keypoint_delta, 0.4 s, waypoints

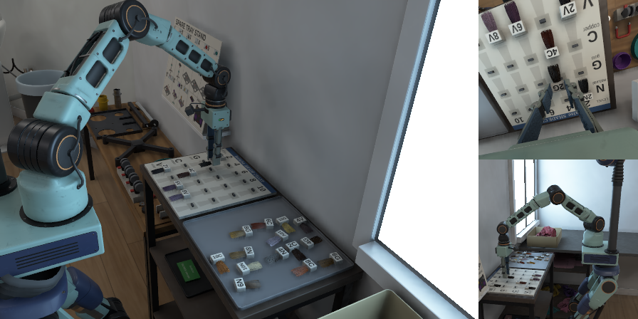R -49 693 1271, 0 100 -1, -45 1 89, 31. Base. Camera 760, 3 48 88, 100 -5 0

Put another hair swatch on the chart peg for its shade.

R469507546486500531513499476 B500500500
